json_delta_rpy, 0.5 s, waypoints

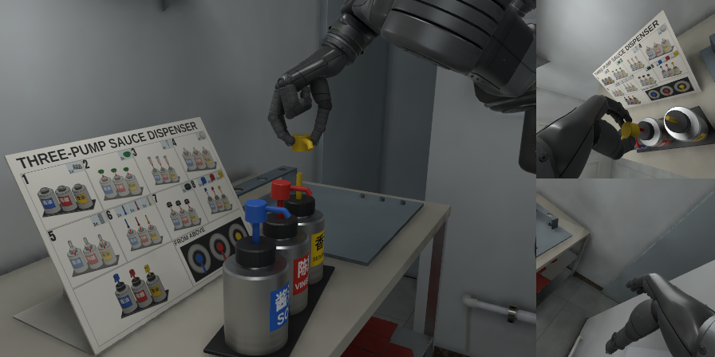R 629 -316 370, 0 0 -100, 83 56 0, 96, tips 15 -12 123, 21 106 124, 4 106 125, -13 107 122, -28 104 102. L 150 507 273, -22 8 -97, -39 -92 1, 22, tips 15 -27 124, 24 -66 125, 6 -64 125, -10 -43 56, -22 -42 51. Base. Camera -547 831 421, 90 -35 -27, -36 -93 0

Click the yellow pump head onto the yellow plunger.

{"right": {"position": {"x": 0.3, "y": 0.1, "z": 0.0}, "rotation": {"roll": 0.1, "pitch": 0.0, "yaw": 0.0}, "thumb": {"thumb_x": 0.0, "thumb_y": 0.1, "thumb_z": 0.0}}, "left": {"position": {"x": 3.0, "y": 1.5, "z": 11.5}, "rotation": {"roll": -0.4, "pitch": 0.2, "yaw": 22.0}, "grip": 0.08, "thumb": {"thumb_x": 0.6, "thumb_y": -16.4, "thumb_z": -4.9}, "index": {"index_x": -1.1, "index_y": 7.9, "index_z": -2.0}, "middle": {"middle_x": -0.4, "middle_y": 9.1, "middle_z": -3.1}, "ring": {"ring_x": -0.1, "ring_y": -0.3, "ring_z": -0.2}, "little": {"little_x": 0.4, "little_y": 0.0, "little_z": 0.0}}, "base": {"forward": 0.1, "left": 0.1, "turn_left": 0.0}}
